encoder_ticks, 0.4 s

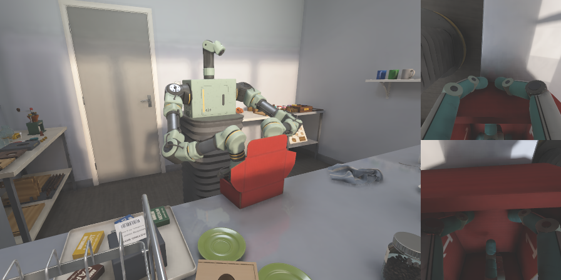R joints 48 16 -45 88 101 -127 -57, 521 -60 803, -1 25 -97, -88 46 12, 60, tips 0 -38 146, 33 19 146, -33 19 147. L joints 62 20 -70 92 107 -124 -37, 498 77 804, 0 0 -100, 82 57 0, 19, tips 0 16 143, 12 -8 147, -19 -11 143. Torso joints 343. Base. Camera 1175 -491 1238, -88 38 -27, 40 92 -2
2599,2230,1538,3052,3198,598,1403,60,0,-38,146,33,19,146,-33,19,147,2752,2277,1248,3098,3262,640,1632,19,0,16,143,12,-8,147,-19,-11,143,343,0,0,2048

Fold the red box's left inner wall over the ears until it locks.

2581,2228,1547,3050,3177,610,1380,69,0,-39,147,44,19,149,-33,19,147,2752,2276,1249,3095,3262,640,1630,41,0,27,146,23,-15,147,-27,-15,146,342,0,0,2048
